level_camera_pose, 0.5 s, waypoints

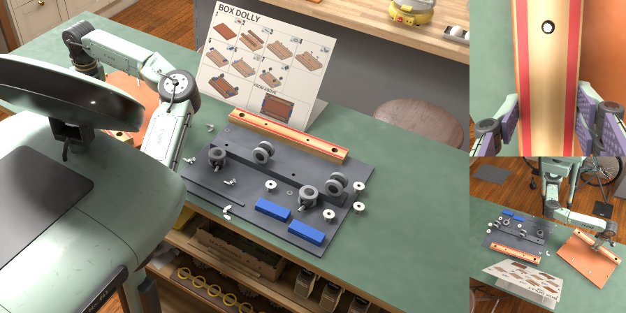R -408 954 1196, 0 100 0, 79 0 61, 49. Base. Camera 1894, 2 69 72, 100 -2 0
R398739549500600500579500561049 B500500500

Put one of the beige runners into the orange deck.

R398742549500600500579500562034
